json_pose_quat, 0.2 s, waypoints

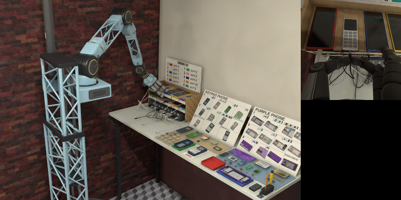R 823 286 177, 60 -3 -80, 1 -100 5, 0, tips 0 -14 158, 30 95 177, 0 9 161, -30 95 176. Camera -784 -1840 1063, 55 76 -34, 81 -58 1
{"arm": {"position": [0.823, 0.286, 0.177], "rotation": [0.022, 0.948, 0.011, 0.317], "gripper": 0.000, "thumb": [0.000, -0.014, 0.158], "index": [0.030, 0.095, 0.177], "middle": [0.000, 0.009, 0.161], "ring": [-0.030, 0.095, 0.176]}}

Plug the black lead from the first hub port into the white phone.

{"arm": {"position": [0.824, 0.287, 0.178], "thumb": [0.000, 0.001, 0.149], "index": [0.030, 0.096, 0.176], "middle": [0.000, -0.016, 0.143], "ring": [-0.030, 0.096, 0.175]}}
